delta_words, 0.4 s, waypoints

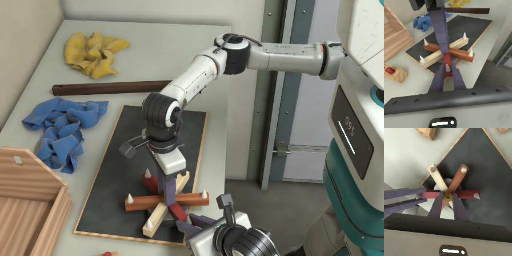R -64 865 726, 1 100 0, -45 0 89, 27. L -15 884 658, -47 58 67, 82 0 58, 21. Base. Camera 940, 0 67 74, 100 0 0

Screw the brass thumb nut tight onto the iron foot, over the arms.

R right 0 cw 20 close 8 L down 1 tipaway 0 close 21 B500500500
